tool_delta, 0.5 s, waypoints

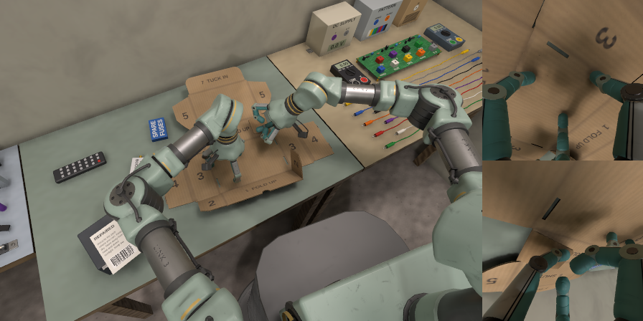R 66 727 564, -55 83 11, -76 -44 -47, 12, tips 0 4 145, 17 10 109, -16 10 108. L -33 746 440, 1 100 0, -100 1 9, 89, tips 0 52 147, 44 -27 146, -47 -26 146. Base. Camera 763, 1 85 52, 100 -1 0

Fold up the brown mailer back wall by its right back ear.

R496494483500500500499t500493504i500500500m500500500 L500502510499500499485t500501500i494502501m500503500 B500500500
